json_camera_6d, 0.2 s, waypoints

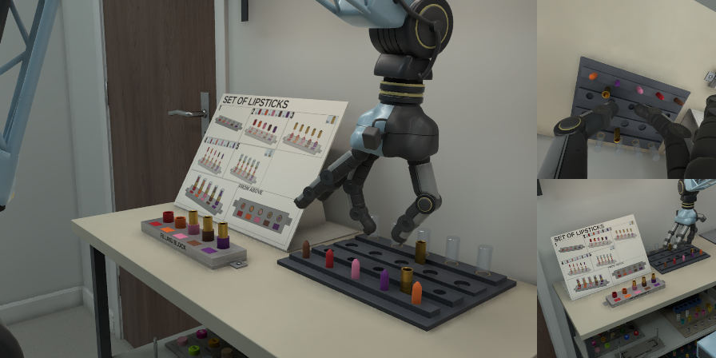R 169 65 762, -7 97 25, -81 -20 56, 25, tips 0 -25 176, 30 124 157, 0 23 178, -30 124 157. Camera 327, 0 -98 -21
{"arm": {"position": [0.169, 0.065, 0.762], "rotation": [-0.588, 0.162, -0.792, -0.806, -0.199, 0.558], "gripper": 0.025, "thumb": [0.000, -0.025, 0.176], "index": [0.030, 0.124, 0.157], "middle": [0.000, 0.023, 0.178], "ring": [-0.030, 0.124, 0.157]}}

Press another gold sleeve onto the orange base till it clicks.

{"arm": {"position": [0.193, 0.088, 0.741], "rotation": [-0.623, 0.155, -0.767, -0.780, -0.195, 0.595], "gripper": 0.024, "thumb": [0.000, -0.025, 0.176], "index": [0.030, 0.125, 0.158], "middle": [0.000, 0.022, 0.178], "ring": [-0.030, 0.125, 0.157]}}
